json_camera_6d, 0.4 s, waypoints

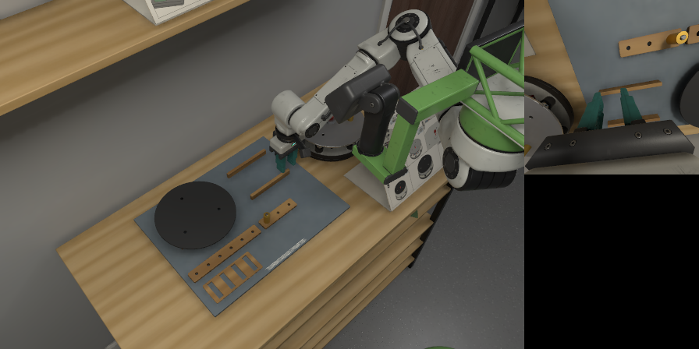R 72 -32 1337, 1 63 78, -75 52 -41, 33. Base. Camera 1120, -1 -63 -77
{"arm": {"position": [0.072, -0.032, 1.337], "rotation": [0.658, 0.581, -0.479, -0.753, 0.515, -0.410], "gripper": 0.033}, "base": [0.000, 0.000, 0.000]}

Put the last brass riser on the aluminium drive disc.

{"arm": {"position": [0.013, 0.101, 1.272], "rotation": [0.659, 0.579, -0.480, -0.752, 0.515, -0.412], "gripper": 0.033}, "base": [0.000, 0.000, 0.000]}
